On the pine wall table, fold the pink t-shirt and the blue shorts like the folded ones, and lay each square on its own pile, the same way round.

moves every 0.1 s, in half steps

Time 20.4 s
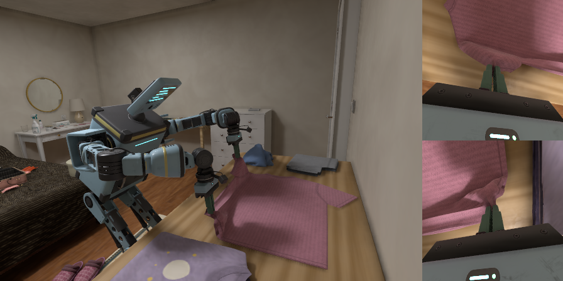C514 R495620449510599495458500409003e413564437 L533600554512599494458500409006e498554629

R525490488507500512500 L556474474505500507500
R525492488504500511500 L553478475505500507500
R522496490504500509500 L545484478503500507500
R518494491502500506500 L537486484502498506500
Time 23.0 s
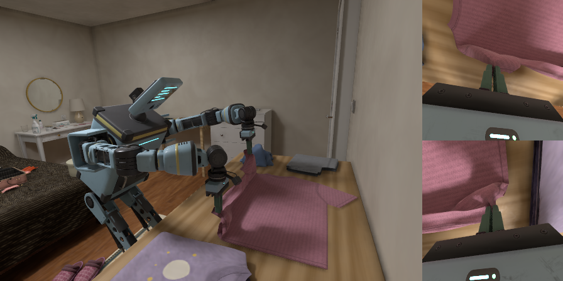C514 R501618446500600500458500409003e424563443 L547595548505600498458500409006e501552612

R487500505 L487500505500502500500 B508500500
R484500508 L485500506 B508500501
R484500508 L483500506 B509500501
R481500507 L481500507 B510501500
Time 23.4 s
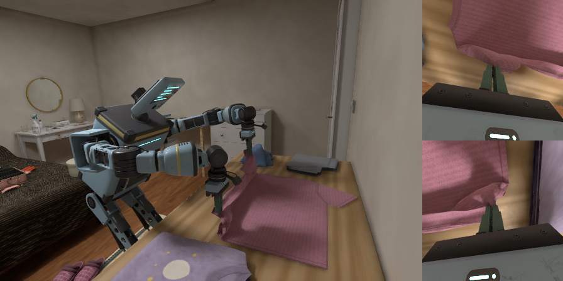C514 R502617446500600500458500409003e425563439 L547595548505600498458500409006e504552614

R479500508 L481500507 B510501500
R479500508 L482502509501500502500e498492516 B511500501
R478500510 L479500508 B512500501
R476500509 L478498509 B512500501
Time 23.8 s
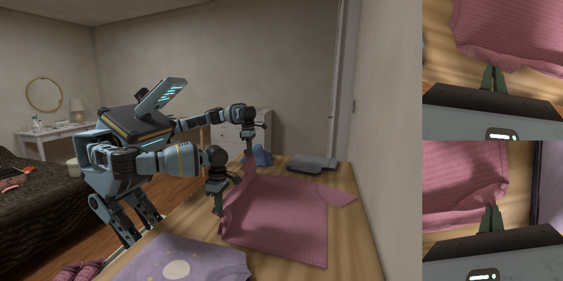C514 R502617446500600500458500409003e425563433 L547595548505600498458500409006e508551616

R476500509500502500500 L478500509 B513500501
R475500512 L476500511 B513500501
R475502512e482492486 L474500510 B514500500
R473500513 L474500510 B514500500
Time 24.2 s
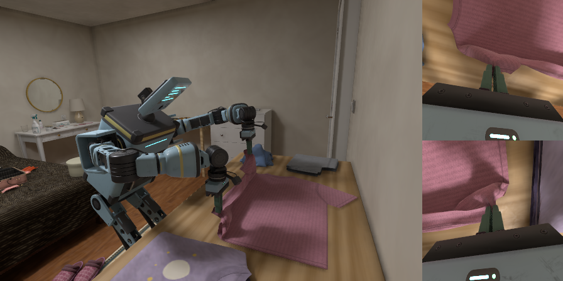C514 R501618446500600499458499409003e426563427 L547595548505600498458500409006e512551619

R472498511 L474500510 B515501501
R472498511 L472500511 B516501501
R471502513503500501500 L471502513 B516500501
R471502513 L473500513 B516500501
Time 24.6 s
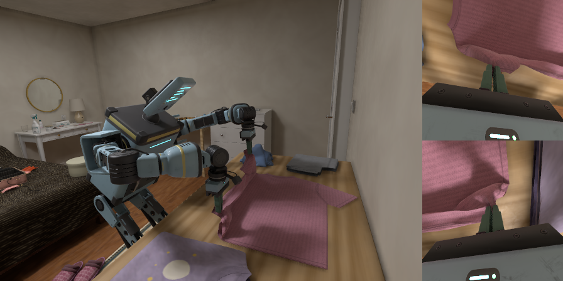C514 R502617446500600500458500409003e428562421 L547595548505600498458500409006e518552621

R468500512 L470498511e493492522 B516500501
R469498514 L468500512500502500500 B517500501
R469500514 L468502512 B517500501
R468502512 L470502511 B517501501
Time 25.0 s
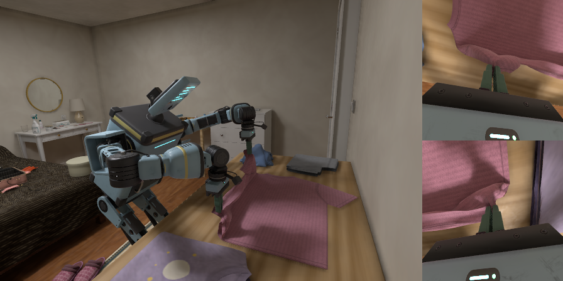C514 R502617446500600500458500409003e431562416 L547595548505600498458500409006e523551623

R466500513 L468500512 B517501501
R467498515 L469498514 B518500501
R466500513500502500500 L468500512 B518500501
R466502513 L468500510 B517500501
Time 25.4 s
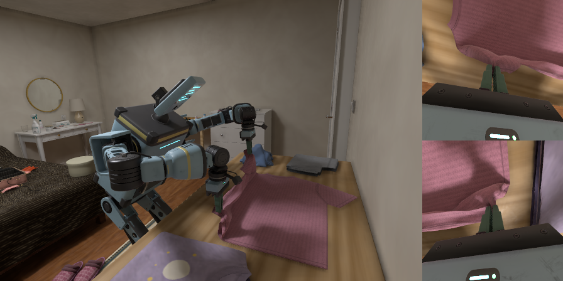C514 R502617446500600500458500409003e433562410 L547595548505600498458500409006e528551624

R467500515 L468500512 B517500501
R467498515 L469498514 B518500501
R466500513 L469500514 B518501501
R468502512 L470502511 B517501501
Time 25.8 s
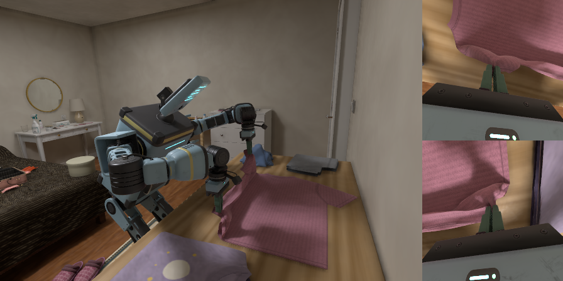C514 R502618446500600500458500409003e436562405 L547595548505600498458500409006e534552625

R467500515 L468500512 B517500501
R467498515e483492494 L468498512e493496516 B517500501
R468500512 L470500511e492494518 B517500501
R470500511 L470502511501502502500 B516500501
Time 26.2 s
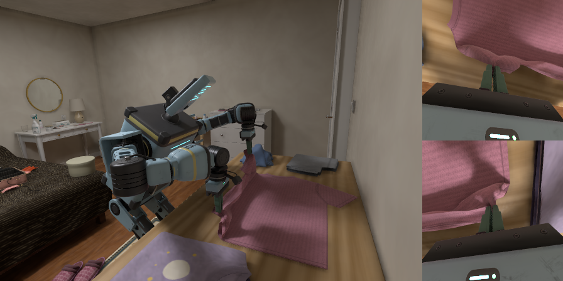C514 R502617446500600500458500409003e439561400 L547594548505600498458500409006e539551625

R471500513 L471502513 B516500501
R471500513 L470498511 B516501501
R470500511 L472498511 B515501501
R472500511 L474500510 B515500501
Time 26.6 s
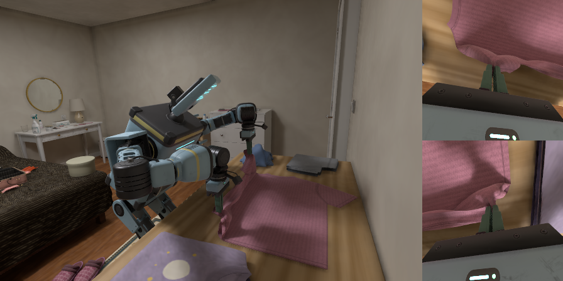C514 R502618447500600500458500409003e443561396 L547595548504600498458500409006e543551626

R472498511 L474500510 B515500501
R474500510 L474500510 B514500501
R476500511 L476500511 B513500501
R475500512 L476500511 B513500501
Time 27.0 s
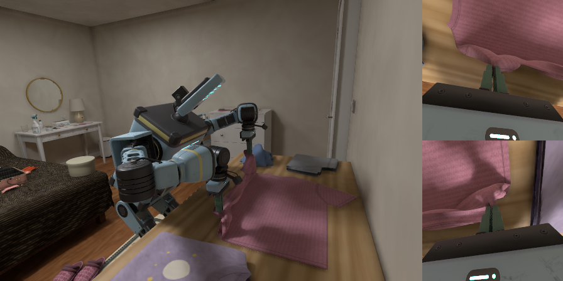C514 R502618446500600500459500409003e446562393 L547595548504600498458500409006e548551626

R476500509500502500500 L478500509 B512500501
R479500508 L479500506 B512500501
R480500510 L479498508 B511500500
R480500510 L481500507 B510501500
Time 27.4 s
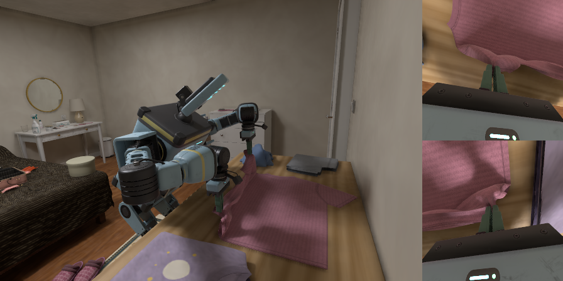C514 R502618446500600499458500409003e449562390 L547595548505600498459500409006e551551625

R481500507 L481500507 B510501501
R483498506 L483500506e495492508 B509500501
R485500506 L487500505 B508500500
R485500506 L487500505500502500500 B507500500
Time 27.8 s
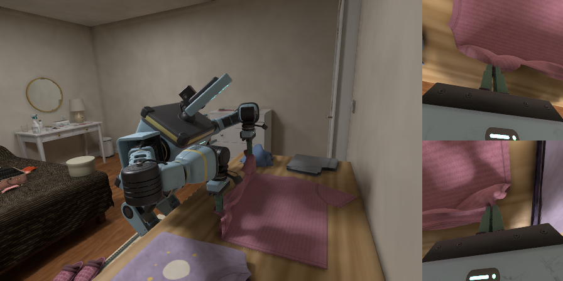C514 R502618446500600499458500409003e451562388 L547595548505600498459500409006e554550625

R486500508 L487500505 B507500501
R490500506 L489500504 B506500501
R493500503 L491500504 B505500500
R493500503 L493500503 B504500500
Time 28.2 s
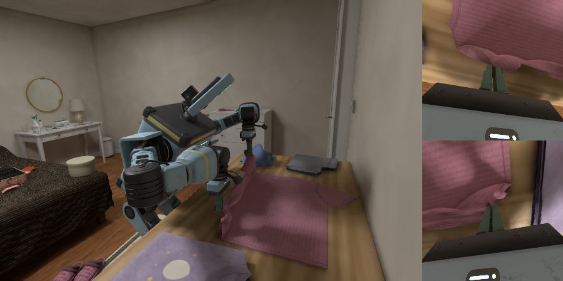C514 R503618447500600499458500409003e453562387 L547595548504600498458500409006e556550625

R493500503 L493498503 B504500500
R494500502e495490498
Re497494499 L498500501 B502500500
hold
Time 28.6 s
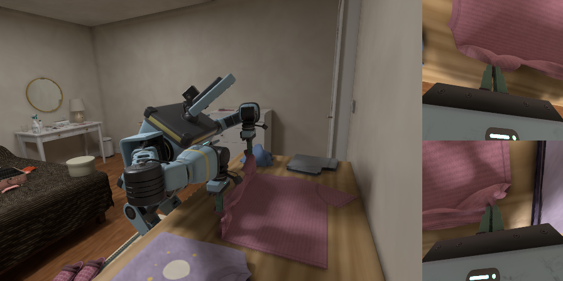C514 R502618447500600500458500409003e454561387 L547595548504600498458500409006e557551625

L498500501
R500498500
hold
hold
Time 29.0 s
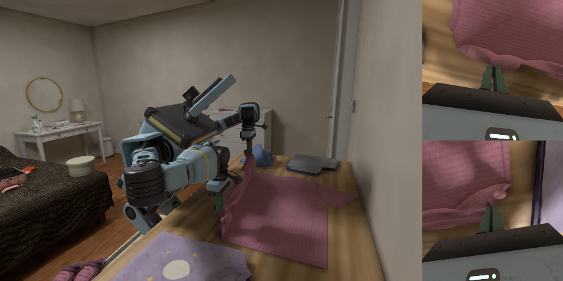C514 R502617447500600499458500409003e454561386 L547595548505600498458500409006e557551625

hold
hold
R505502496501500504500 L514502492501500504500
R512502493503500507500 L529506487503500507500
R517504489506500510500 L540510482506500510500
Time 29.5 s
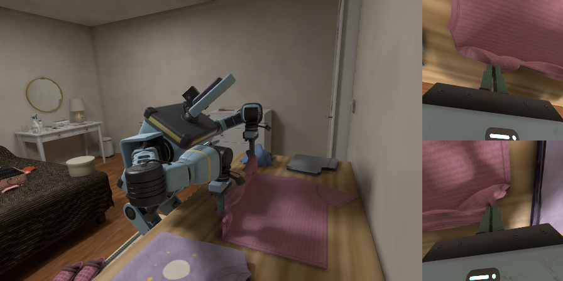C514 R504618446496600501458499409003e455562387 L551595546501600500458500409006e558551623

R519506488507500512500 L543512479507500512500
R521508488507500512500 L547516478506500515500
R523508487506502515500 L553518475506500515500
R523510487506502517500 L555522475508500516500
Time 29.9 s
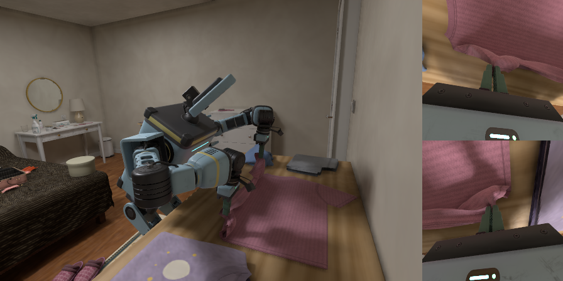C514 R509619443486599506458500409003e458563387 L562599541489599505458500409006e562554616

R525512486508500516500 L556526474508500516500e521508453
R524512484509500518500 L555530475509500518500e520510452
R523512487509500518500 L553532475509500518500e519514450
R519516488507500519500 L551536476510500520500
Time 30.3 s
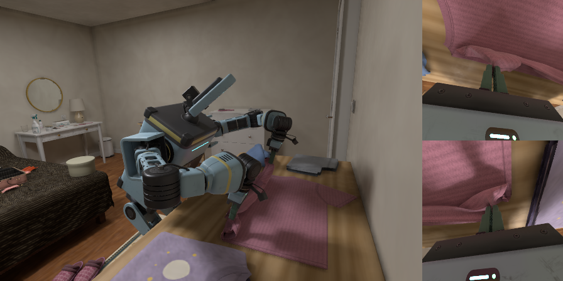C514 R514622440473595513458500409003e464565389 L573606536475596512458500409006e566556605

R517518489507500519500 L547538478510500520500
R517516489509500518500 L544540481509500518500
R515518490509500518500 L540544482507500519500
R514520492506500517500 L537548484507500519500
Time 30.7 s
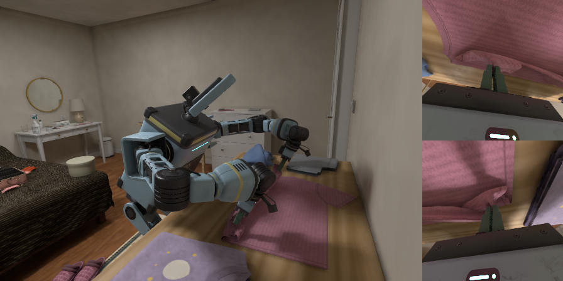C514 R517626438460589519458500409003e470568392 L583615531460590518458499409006e570562592

R512520493506500517500 L535550486508500516500
R510518494508500514500 L532548488508500514500e505516436
R510518494507500512500e522510513 L526546490508500514500e500510440
R507518495505500513500 L522542491507500512500e499520441
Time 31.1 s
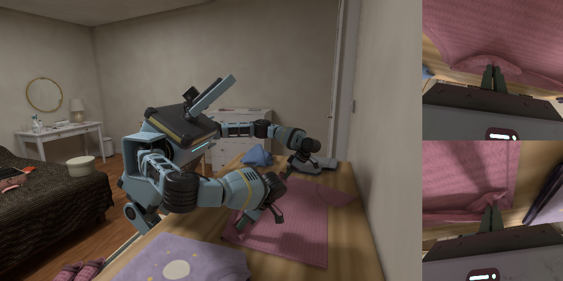C514 R520630437450583524458501409003e475572395 L589625529450584523458500409006e571567579

R507516495504500511500 L519542495506500510500e496530446
R506516498504500509500 L516538496505500509500
R504512499503500507500 L511530496503500507500
L506518498502500506500
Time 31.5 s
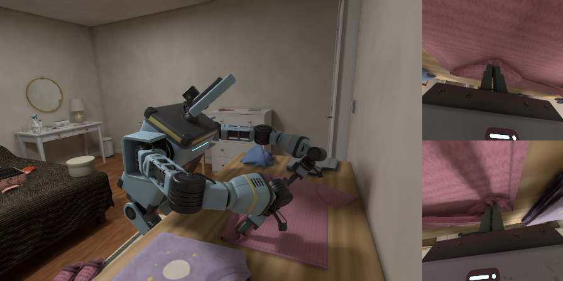C514 R521632436445579526458500409003e479574397 L592632528444579526458499409006e569573568

hold
hold
R500502500
hold
hold
